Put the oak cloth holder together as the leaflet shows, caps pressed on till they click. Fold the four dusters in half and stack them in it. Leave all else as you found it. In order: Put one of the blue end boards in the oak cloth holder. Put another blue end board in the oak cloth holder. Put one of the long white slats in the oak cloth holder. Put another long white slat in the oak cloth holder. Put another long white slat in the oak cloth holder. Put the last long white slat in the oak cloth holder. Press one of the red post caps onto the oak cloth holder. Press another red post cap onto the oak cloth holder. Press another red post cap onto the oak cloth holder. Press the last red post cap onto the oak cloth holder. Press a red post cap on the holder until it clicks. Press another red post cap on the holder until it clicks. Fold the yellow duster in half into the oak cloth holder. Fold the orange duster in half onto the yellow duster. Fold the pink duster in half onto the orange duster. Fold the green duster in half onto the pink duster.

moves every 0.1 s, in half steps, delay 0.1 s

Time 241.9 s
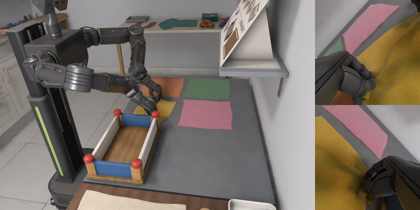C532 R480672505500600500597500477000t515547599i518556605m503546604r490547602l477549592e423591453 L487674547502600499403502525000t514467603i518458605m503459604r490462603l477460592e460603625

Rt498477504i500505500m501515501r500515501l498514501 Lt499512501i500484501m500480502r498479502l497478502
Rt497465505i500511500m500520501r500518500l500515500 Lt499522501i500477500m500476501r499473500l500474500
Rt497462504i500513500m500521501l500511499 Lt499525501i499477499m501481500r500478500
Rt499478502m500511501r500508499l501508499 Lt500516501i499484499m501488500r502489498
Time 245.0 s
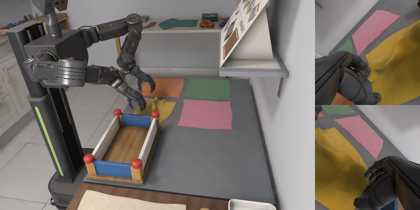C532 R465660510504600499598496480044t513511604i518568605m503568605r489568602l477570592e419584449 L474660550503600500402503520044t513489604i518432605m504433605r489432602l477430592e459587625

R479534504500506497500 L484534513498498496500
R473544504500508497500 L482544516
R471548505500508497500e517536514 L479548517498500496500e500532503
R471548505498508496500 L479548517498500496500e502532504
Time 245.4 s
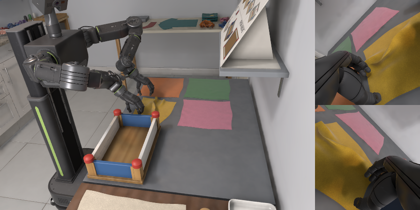C532 R461666510505600499597495477044t513511604i518568605m503568605r489568602l477570592e421588450 L472666553505600499402505519044t513489604i518432605m504433605r489432602l477430592e460591625

R479538504 L484538513e501524496
R488526503 L492524507e501516498
R494516501 L496516502
R497512500 L497512500
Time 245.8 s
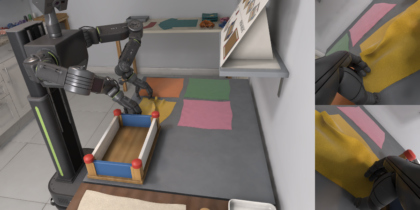C532 R458673511507600498596493474044t513511604i518568605m503568605r489568602l477570592e423593452 L470673554507600498402507519044t513489604i518432605m504433605r489432602l477430592e460595625

R497510500 L499512502
R500510500 L499510502
R500508500
L497506500
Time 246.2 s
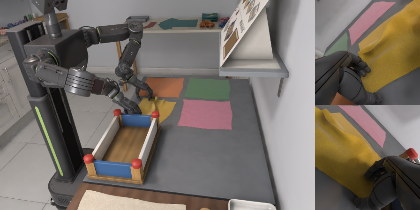C532 R458674511506600498596493474044t512511604i518568605m503568605r489568602l477570592e423595453 L470674554507600498402507519044t513489604i518432605m504433605r489432602l477430592e460597625

L500506500
hold
hold
R498506499502502501500t501500501 L500504500502500501500
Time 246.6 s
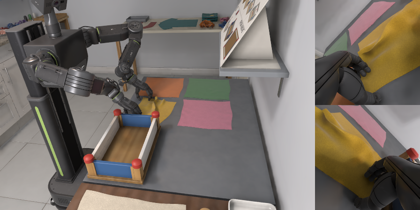C532 R458674511506600498596494474044t512511604i518568605m503568605r489568602l477570592e423595452 L470674554506600498402506519044t512489604i518432605m504433605r489432602l477430592e460597625

R500506500502502504500 L500504500502500504500
R501504498501500506500 L500502500502500507500
R500504500501500506500 L500502500502500507500t500501501
hold
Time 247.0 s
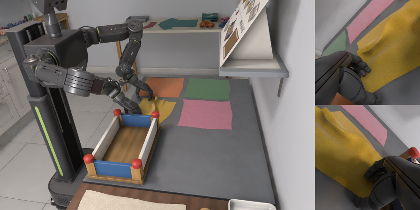C532 R458674511503600500596497474044t512511605i518568605m503568605r489568602l477570592e423594452 L470675554503600500402503519044t512488604i518432605m504433605r489432602l477430592e460597625

Rt502500500
R498502499500500500500
Lt500502500
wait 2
R500502500t501505500i500495500m500495500r500495500l500494500 L502502501499500502500t500496499i500505500m500505500r500505500l500506500
R503502500500500503500 L503502500t500495499
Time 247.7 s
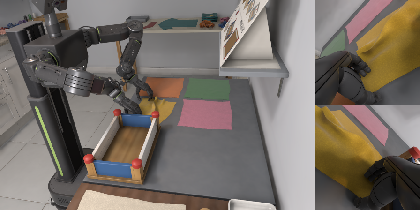C532 R458675511502600500596498474044t512511605i518568605m504568605r489568602l477570592e423594452 L470675554502600500402501519043t513488605i518432605m504433605r489432602l477430592e460596625

R504502498t500505500i500495500r500495500 L506502499t500495500i500505500r500505500
R505504497t500505500i500496500m500495500r500495500l500495500 L506502499t500496500i500505500m500505500r500505500l500505500
R505502497t500505500i500496500m500495500r500495500l500495500 L506500499t500496500i500505500m500505500r500505500l500506500
R505502497i500496500r500495500l500495500 L506500499i500505500m500505500r500505500
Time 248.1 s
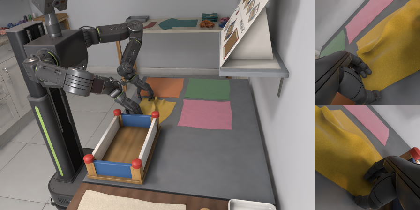C532 R459675510501600500596500474035t513515605i518562605m504564605r489561602l477562592e423594452 L471675554501600500402501519034t513484605i518439605m504437605r489439602l477438592e460596625

R507502498t500506499i500496500m500495500r500495500l500495500 L506502499t500496500i500505500m500505500r500505500l500505500
Ri500496500m500496500r500495500l500495500 L506502499t500496500i500505500m500505500r500505500l500505500
R506502499t500506499i500496500m500496500r500495500l500495500 L506500499t500496500i500505500m500505500r500505500l500505500
R504502498t500504500i500496500m500496500r500495500l500495500 L506502499t500495500i500505500m500505500r500505500l500505500
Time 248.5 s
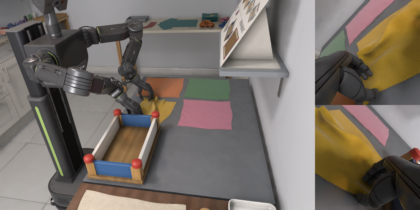C532 R461675510500600500596500474025t513520604i518557605m504559605r489555602l477556592e423594452 L472675554501600500402501519025t513481605i518444605m504443605r489445602l476444592e460596625

R505502497i500496500m500496500r500495500l500495500 L504502498t500495500i500506500m499505500r500505500l500505500
R505502497t500503500i500496500m500496500r500495500l500495500 L504502498t500494500i500506500m499505500r500505500l500505500
R507502498t500504500i500496500m500496500r500495500l500495500 L506502499t500493500i500506500m500505500r500505500l501505500
R507502498t500504500i500496500m500496500r500495500l500495500 L506502499t500493499i500507499m500505500r500506500l501505500
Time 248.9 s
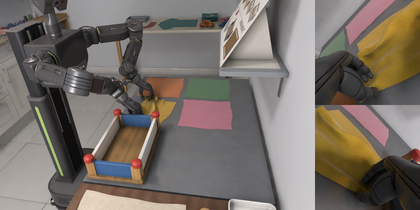C532 R462675510501600500596499474019t513522604i518553605m504555605r489550602l476551592e423594452 L473675554501600500402501519018t513479605i518448606m503448605r489450602l476449592e460596625

R507502498t500504500i500497500m500496500r500495500l500495500 L506502499i500508499m500505500r500506500l500505500
Rt500504500i500497500m500496500r500495500l501495500 L506502499t500497499i500507499m500505500r500506500l500505500
R504502498t500505500i500497501m500496501r500495500l501495500 Li500506499m500505500r500506500l500505500
Rt500506500i500497501m500496501r500495500l501495500 L503502500i500506499m500506500r500505500l500505500
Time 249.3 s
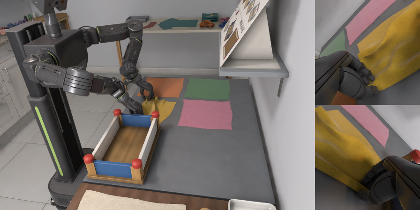C532 R463675510500600500596500474012t513525605i518548605m504550605r489544602l476545592e423594452 L474674553501600500402501519009t512476605i518455606m503453605r489457603l477455592e460596625

Rt499506500i500496500m500496500r500495500 Li500506499m500506500
Rt499506500i500495500m500495500l500498500 Lm500506499
Rt499507500i500495499m500495500 Lt501490498i499503499m500503499
Rt499503499i500494499m500496500 Lt502477493i498508496m501505497
